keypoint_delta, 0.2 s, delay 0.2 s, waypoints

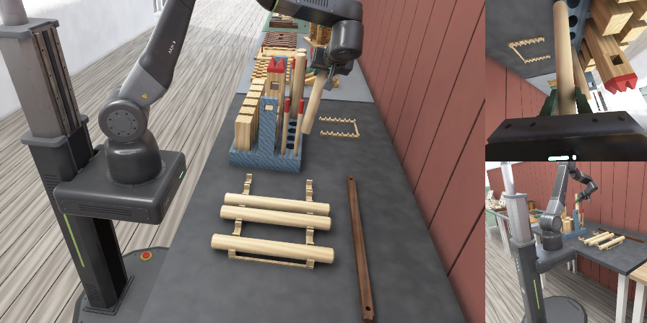R 254 359 1032, -1 62 79, -98 -16 11, 33. Base. Camera 1454, 1 56 83, 100 -1 0

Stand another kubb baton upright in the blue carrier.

R460507566479468525496483509 B500500500
